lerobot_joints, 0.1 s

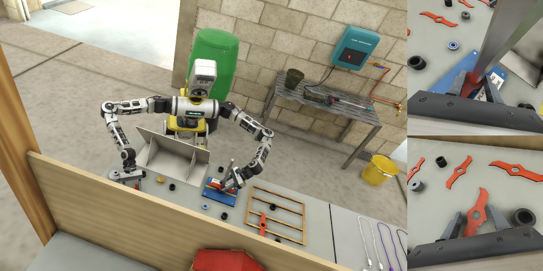R joints 103 70 -121 104 -117 28 37, 554 -332 17, 71 18 -68, 25 -97 0, 60. L joints 82 50 -83 82 -55 63 -62, 527 151 60, 8 -73 -68, -99 -11 0, 41. Torso joints 252. Base. Camera 1328 -256 1169, -72 20 -66, 11 98 18
{"right_j1.pos": 103.2, "right_j2.pos": 70.5, "right_j3.pos": -120.8, "right_j4.pos": 103.5, "right_j5.pos": -117.4, "right_j6.pos": 28.3, "right_j7.pos": 36.6, "right_grip.pos": 55, "left_j1.pos": 81.6, "left_j2.pos": 49.8, "left_j3.pos": -83.5, "left_j4.pos": 82.0, "left_j5.pos": -55.2, "left_j6.pos": 62.5, "left_j7.pos": -62.3, "left_grip.pos": 37, "t1.pos": 252.2, "forward.pos": 0.0, "left.pos": 0.0, "turn_left.pos": 0.0}

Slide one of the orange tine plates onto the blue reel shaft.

{"right_j1.pos": 103.2, "right_j2.pos": 70.5, "right_j3.pos": -120.9, "right_j4.pos": 103.5, "right_j5.pos": -117.4, "right_j6.pos": 28.3, "right_j7.pos": 36.7, "right_grip.pos": 55, "left_j1.pos": 80.6, "left_j2.pos": 49.9, "left_j3.pos": -83.5, "left_j4.pos": 82.0, "left_j5.pos": -55.4, "left_j6.pos": 61.9, "left_j7.pos": -63.0, "left_grip.pos": 28, "t1.pos": 252.3, "forward.pos": 0.0, "left.pos": 0.0, "turn_left.pos": 0.0}
